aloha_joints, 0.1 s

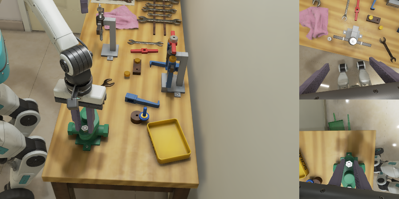R joints 147 -1 126 108 32 56 -128, 331 -491 105, 0 0 -100, -86 52 0, 27. L joints 126 7 -97 72 125 -98 66, 441 -4 237, 0 0 -100, 0 -100 0, 128. Torso joints 288. Base. Camera 249 -1085 863, 30 62 -73, 93 -36 7
[2.194, 0.118, -1.699, 1.257, 2.175, -1.715, 1.145, 1.00, 2.569, -0.014, 2.195, 1.893, 0.565, 0.978, -2.227, 0.21, 0.288, 0.000, 0.000, 0.000]

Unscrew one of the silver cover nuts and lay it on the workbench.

[2.194, 0.119, -1.700, 1.256, 2.175, -1.715, 1.144, 1.00, 2.533, -0.038, 2.162, 1.892, 0.619, 1.004, -2.086, 0.21, 0.288, 0.000, 0.000, 0.000]
